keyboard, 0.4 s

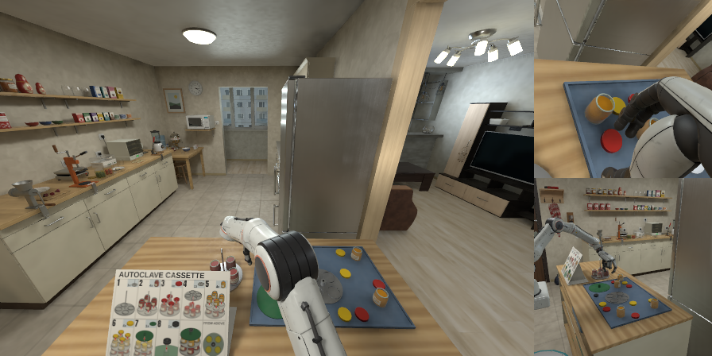R -52 709 691, 0 100 0, 76 1 65, 59, tips 21 26 177, 34 106 178, 9 106 178, -14 57 93, -30 56 85. Base. Camera 819, 0 37 93, 100 0 0

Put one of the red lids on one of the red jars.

> d49 f32 w22 e2
